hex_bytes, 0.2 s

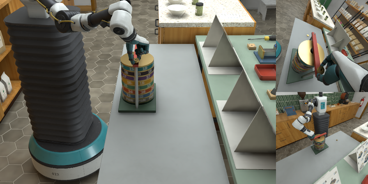R -23 609 1218, 0 100 0, 59 0 81, 12, tips 15 27 125, 15 64 125, 6 44 73, -10 40 65, -21 39 59. Base. Camera 878, -1 54 84, 100 2 0

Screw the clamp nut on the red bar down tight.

8037F27FE7F5806A91FFF80A8507E38047C87EC8008007F38007F37F38028007EE800800800
